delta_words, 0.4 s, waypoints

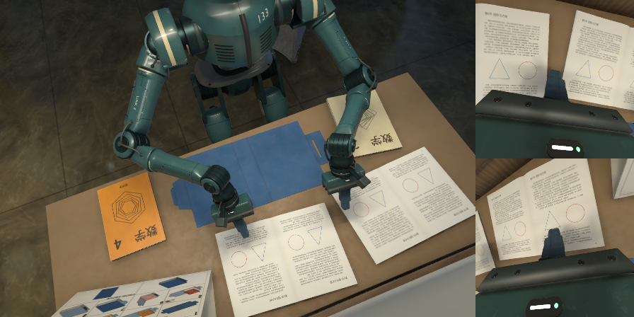R -69 984 261, 30 83 -47, -95 20 -25, 0. L 230 985 338, 14 85 -51, -96 0 -27, 0. Base. Camera 1878, -8 89 46, 100 9 0

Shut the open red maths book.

R right 20 down 25 near 38 open 1 L right 0 open 1 B500500500
